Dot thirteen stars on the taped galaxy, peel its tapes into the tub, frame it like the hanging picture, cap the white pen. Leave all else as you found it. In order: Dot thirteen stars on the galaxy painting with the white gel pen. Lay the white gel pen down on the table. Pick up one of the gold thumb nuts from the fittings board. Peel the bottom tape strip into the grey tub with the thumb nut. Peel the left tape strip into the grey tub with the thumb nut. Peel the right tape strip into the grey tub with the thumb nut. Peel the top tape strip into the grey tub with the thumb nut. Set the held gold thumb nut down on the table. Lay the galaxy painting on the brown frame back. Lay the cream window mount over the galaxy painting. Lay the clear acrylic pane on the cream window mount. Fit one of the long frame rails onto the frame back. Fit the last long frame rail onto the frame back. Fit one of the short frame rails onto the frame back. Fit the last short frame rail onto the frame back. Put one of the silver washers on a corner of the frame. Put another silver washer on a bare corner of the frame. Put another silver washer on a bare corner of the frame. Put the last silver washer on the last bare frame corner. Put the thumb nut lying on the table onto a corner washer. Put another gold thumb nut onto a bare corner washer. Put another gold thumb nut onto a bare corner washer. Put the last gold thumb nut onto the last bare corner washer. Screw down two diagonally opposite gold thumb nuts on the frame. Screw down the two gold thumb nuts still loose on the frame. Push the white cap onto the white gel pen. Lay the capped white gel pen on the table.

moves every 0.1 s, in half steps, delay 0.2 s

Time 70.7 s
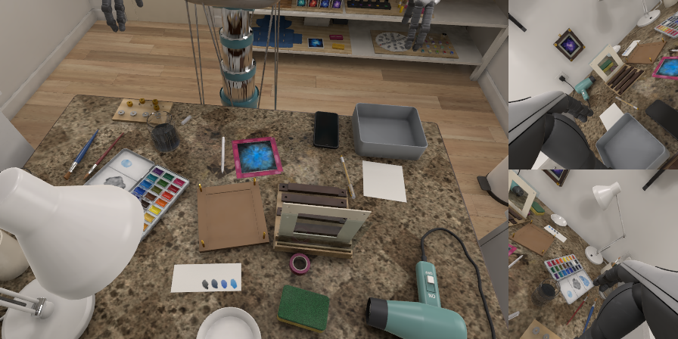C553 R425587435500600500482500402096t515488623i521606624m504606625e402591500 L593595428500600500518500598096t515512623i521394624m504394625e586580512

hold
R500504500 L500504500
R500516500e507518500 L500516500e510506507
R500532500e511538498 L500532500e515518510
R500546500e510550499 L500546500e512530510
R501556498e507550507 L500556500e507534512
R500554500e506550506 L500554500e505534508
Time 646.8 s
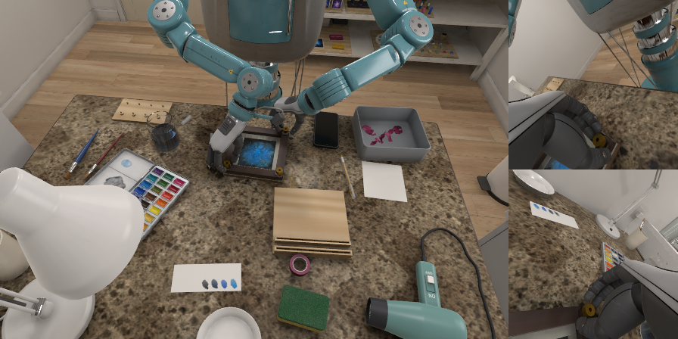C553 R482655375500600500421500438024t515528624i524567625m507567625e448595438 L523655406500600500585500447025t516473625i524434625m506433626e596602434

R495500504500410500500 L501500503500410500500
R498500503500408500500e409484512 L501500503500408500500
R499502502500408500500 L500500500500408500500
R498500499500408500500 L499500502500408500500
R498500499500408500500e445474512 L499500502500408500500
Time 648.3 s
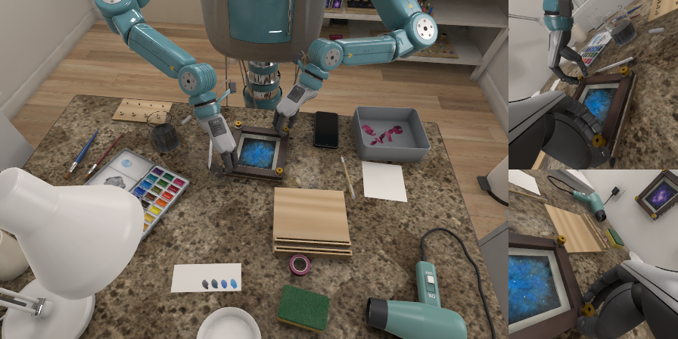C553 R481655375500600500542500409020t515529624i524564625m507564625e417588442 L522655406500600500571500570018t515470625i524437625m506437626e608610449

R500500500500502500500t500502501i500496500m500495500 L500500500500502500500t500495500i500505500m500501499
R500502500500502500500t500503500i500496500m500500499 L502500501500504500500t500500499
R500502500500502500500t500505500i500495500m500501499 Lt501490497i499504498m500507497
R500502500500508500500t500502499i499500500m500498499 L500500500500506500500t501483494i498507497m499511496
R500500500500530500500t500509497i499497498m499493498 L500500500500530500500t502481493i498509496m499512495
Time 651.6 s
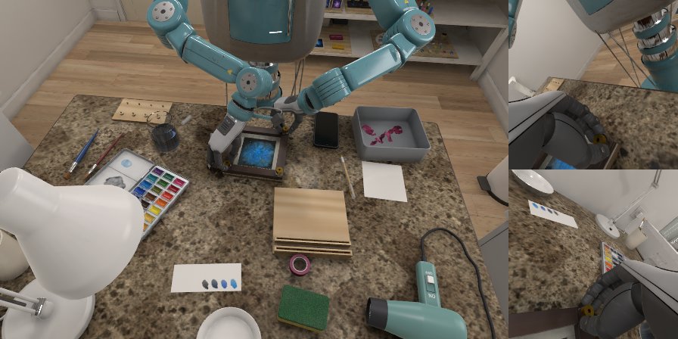C553 R482655375500600500421500438013t512531624i524559624m507561625e447596438 L522655406500600500585500447014t516468624i524439625m507439625e597600433

Lm500495499
Rt501499500 Lm500499500
Lm500501500
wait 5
R500500500500454500500e447496501 L501502503500454500500
R499500502500410500500 L500502504499408497500
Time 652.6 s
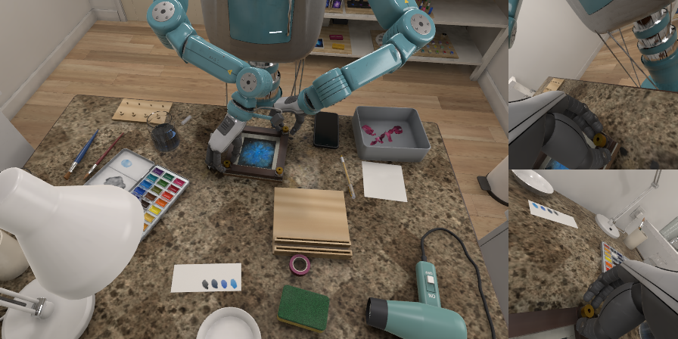C553 R482655375500600500421500438024t515527624i524566625m507566625e447596438 L523655406500600500585500447025t515474624i524433625m507433625e597600433

R497500505500392500500 L500500504500392500500
R498500503500396500500e404482516 L498498503499398502500e546526554
R500500500500430500500 L500498500501432503500
R500498500 L500498500501472503500
hold
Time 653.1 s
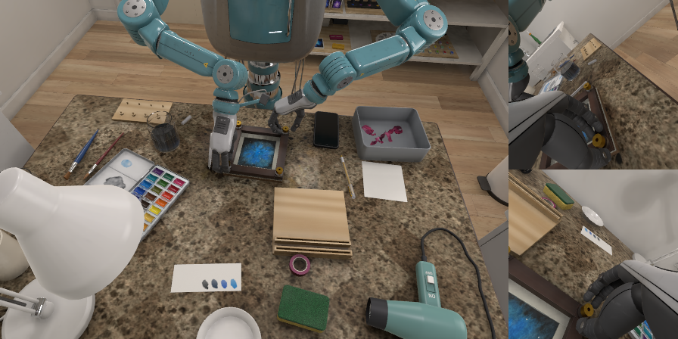C553 R481655375499600500485500401024t515527624i524566625m507566625e425592441 L522655407500600500598500520025t515474624i524433625m507433625e609604445

hold
Rt500502500i499498500m500498500 Lt500498500i499502500m500502500
Rt500504500i499495500m500496500 L500502500501502498500t500495500i499505500m500505500
R500500500500502500500m500496500 Lm500505500
Rt500504500i500495500m500496500 L500500500500502500500t500495500i500505500m500505500
R500500500500502500500t500503500i500495500m500496500 L500498500500502500500t500496500i500505500m500505500
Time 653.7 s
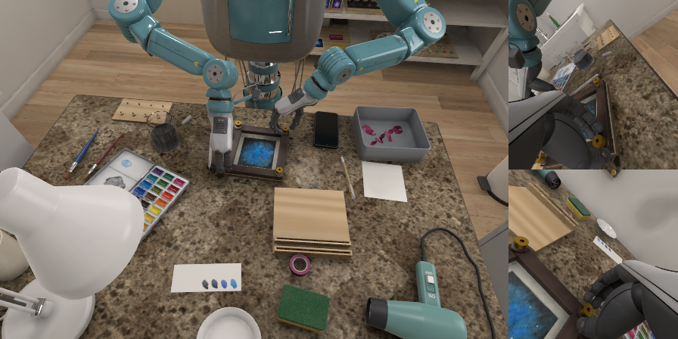C553 R481655375500600500491500400019t515529624i523563625m507564625e424592441 L522655407500600500597500525019t515471624i523436625m507436625e609604445

R500500500500502500500t500503500i500495500m500496500 L500500500500504500500t500496500i500505500m500505500
R502500501500504500500t500504500i500501500m500495500 Lt500498500i500505500m500500499
R502502501500508500500t500499500i500501499m500495500 L502500501500506500500t500495498i500502499m499503498
R500502500500530500500t501501500i500497499m499500500 L502500501500530500500t501485495i499506498m499508497
R500502500500556500500t502510497i499492498m499496497 L501500498500556500500t501481493i498508497m499511496
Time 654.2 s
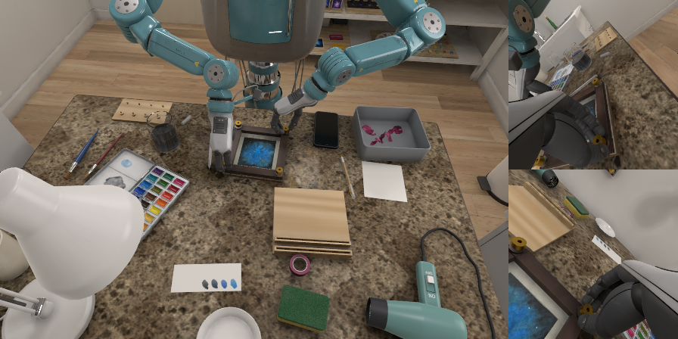C553 R481655375500600500488500401012t515532624i524560626m507559625e425593441 L522655407500600500597500523012t516468625i524442626m507440626e609604444

R503500499500568500500t503521493i498488497m499492496e563508488 L501500498500570500500t501483494i498508497
R503500499500572500500t504526489i497486495m500489494 L499500497500572500500t500482493i498509496
R501500498498572499500t505525490m500490495 L498500499500572500500t498480492i498510496m500511495
R500500500500568500500 L498498499500566500500t496484494i499507497m500508496
R499500502499542502500m499489495 L500498500500542500500t496482493i499508497m500509496
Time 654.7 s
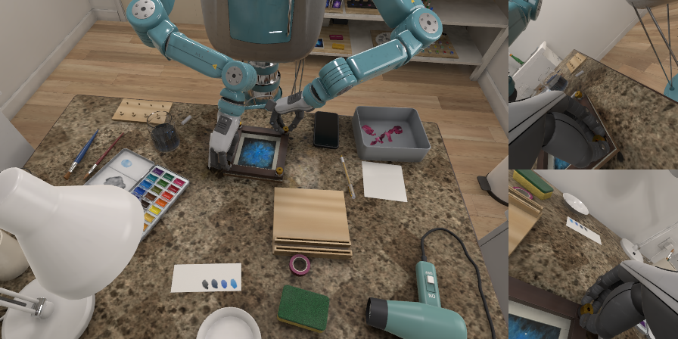C553 R482655375500600500439500421007t513535623i524557625m506557624e440596439 L523655406500600500595500470007t520464624i523443625m506442625e600602437

R499500502499516502500t508517494i498491497m499491496 L500498500500516500500t496479492i498510496m500510495
Rt509519494m499490496 L499498502500504500500t496477491i498511496m500511495
R500500500t510521492i498490496m499489495
Rt510524490i497489495m499487494 Lt495477490
Rt508518494i498491497m500490496 Lt496483493i498507497m500509496
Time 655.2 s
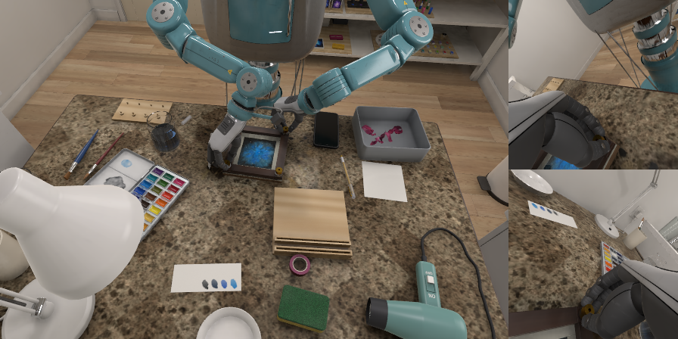C553 R481655375500600499421499439007t510535623i524556625m506558625e447596439 L523655406500600500585500447006t520464624i524444625m506442625e596602434

Rt503506499i499497500m501497499 Lt498494498i499502499m500503499
Rt500499500i500501500m501501500 Lt500501500i500499500m500499500
Rt500499500i500502500m500501500 Lt500501500i500499500
R500500500t500499500i500502500m500502500 Lt500501500i500499500m500498500
Rt501498500i500503500m500502500 Lt500501500i500498500m500498500
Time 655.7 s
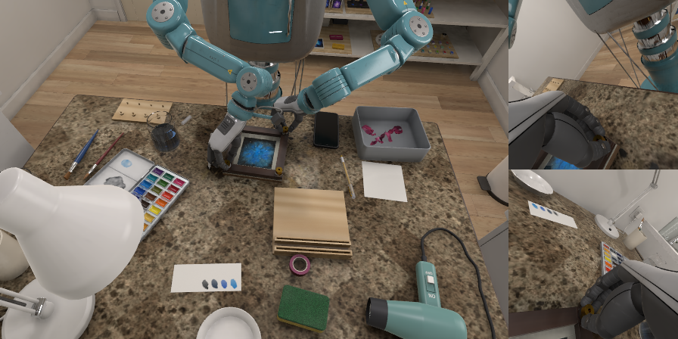C553 R481655375500600499421499438009t510534624i524556626m506559625e447596439 L522655406500600500585500447009t520466624i524442625m506441626e596602434

Rt502495500i500508500m500506500 Lt499505500i500494500m500494500
Rt503493500i500510499m500507499 Lt496507500i500493500m500492499
Rt503496501i499507500m500505500 Lt496506500i500494500m500495499
Rt503498500i500503500 Lt497503500m500498500
Rt502500500 Lt498500500
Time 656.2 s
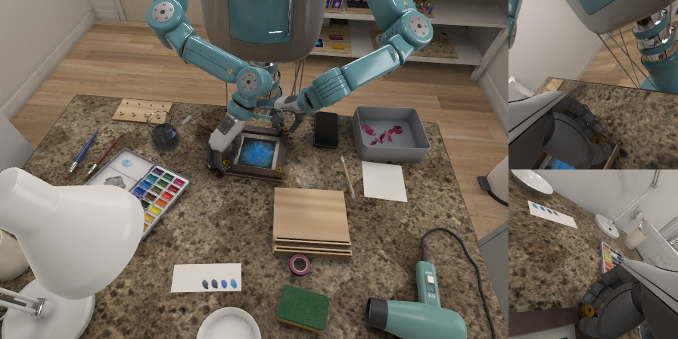C553 R481655375500600499421499438021t512529624i524564625m506565625e447596439 L522655407500600500585500447020t519471624i524437625m506435625e596602434

Ri500499500
hold
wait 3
R500500500500454500500e447494501 L500502500498454499500
R497500501500410500500 L500502500498408499500
R495500504502390501500t501500500 L501500503500390500500e567516555
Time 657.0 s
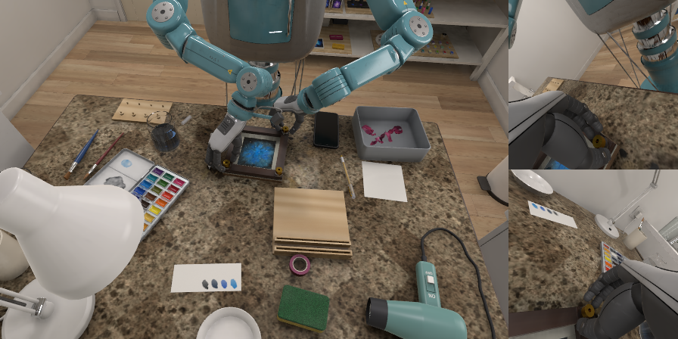C553 R482655375500600499423499436025t514527624i524567625m506567625e447596439 L522655406500600500586500450025t515473624i524434625m506433625e596602434

R498500503502394501500 L499498502501396503500e542538560
R499500502500432500500 L500498500501432503500
hold
R500500500501496498500 L501500498500496500500
R501500498
